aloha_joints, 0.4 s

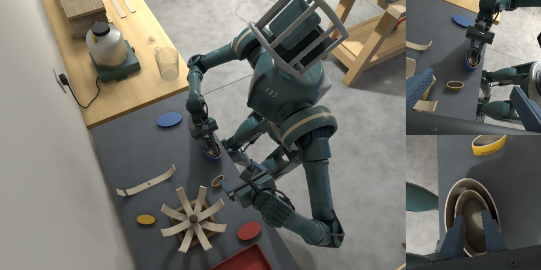R joints 47 29 -65 117 -107 75 -30, 325 31 41, -14 56 -81, 97 25 0, 24. L joints 17 64 24 119 -53 101 -27, 315 281 298, 9 -78 -62, -98 -19 11, 110. Torso joints 389. Base. Camera 512 557 1093, -14 -49 -86, -95 30 -1
[0.303, 1.110, 0.415, 2.085, -0.924, 1.765, -0.479, 1.00, 0.814, 0.501, -1.134, 2.034, -1.860, 1.307, -0.520, 0.22, 0.389, 0.000, 0.000, 0.000]

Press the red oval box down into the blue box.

[0.304, 1.110, 0.415, 2.084, -0.924, 1.765, -0.479, 1.00, 0.809, 0.499, -1.138, 2.040, -1.874, 1.303, -0.504, 0.25, 0.389, 0.000, 0.000, 0.000]
